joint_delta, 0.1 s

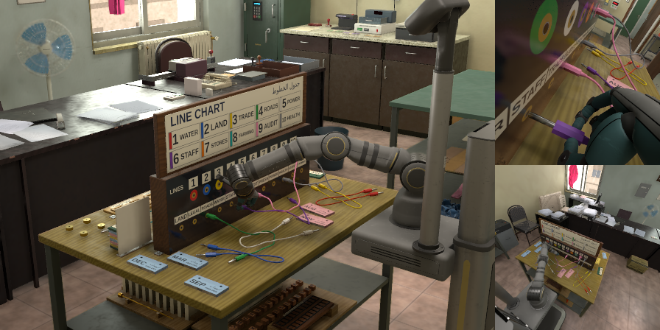R joints -27 67 19 49 122 -87 -24, 575 204 66, 38 -5 -92, -12 -99 1, 4, tips 15 27 90, 18 48 92, 5 38 52. Torso joints 552. Base. Camera -739 1845 942, 59 -74 -32, -79 -62 -1

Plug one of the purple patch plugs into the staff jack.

R499509500481499496491496t502512494i500489493m500500500 B500500500
